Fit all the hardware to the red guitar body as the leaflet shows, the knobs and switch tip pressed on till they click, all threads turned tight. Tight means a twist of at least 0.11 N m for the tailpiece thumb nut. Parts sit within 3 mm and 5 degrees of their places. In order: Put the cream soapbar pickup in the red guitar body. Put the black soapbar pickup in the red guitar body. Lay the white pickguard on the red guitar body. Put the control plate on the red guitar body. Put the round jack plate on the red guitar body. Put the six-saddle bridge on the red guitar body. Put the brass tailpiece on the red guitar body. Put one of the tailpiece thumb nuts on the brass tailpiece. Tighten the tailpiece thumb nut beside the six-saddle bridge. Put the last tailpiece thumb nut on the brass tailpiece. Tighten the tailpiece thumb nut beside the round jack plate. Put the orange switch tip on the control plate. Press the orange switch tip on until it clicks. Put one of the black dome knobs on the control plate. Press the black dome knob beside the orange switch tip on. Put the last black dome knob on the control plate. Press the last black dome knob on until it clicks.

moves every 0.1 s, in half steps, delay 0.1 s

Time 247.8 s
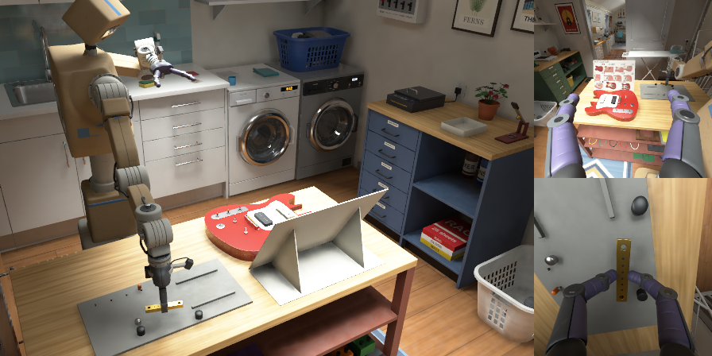C527 R434722510500600500525500403012t500485644i500513645e404658571 L417620700560521423421500439126t500575646i500426647e365633799

R497446503e504456501 L496448501e506450498
R497448503e504456501 L496450501e505452496
R496452501e504456499 L496454501e503458497
R498456501e502458499 L496456501e501462498
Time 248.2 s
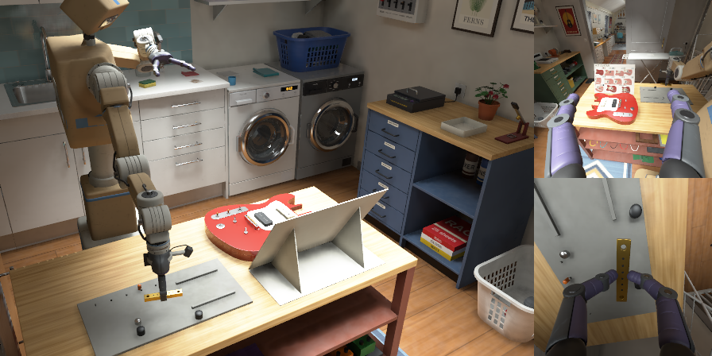C527 R434713510500600500526500403012t500485644i500513645e404651571 L417610700560521423421500439126t500575646i500426647e366625799

R499460502e502458499 L496460501e501464498
R496458501e504456499 L496460501e501464498
R496466501e504456499 L497468503e497472497
R498478501e506466498 L497480503e497484497
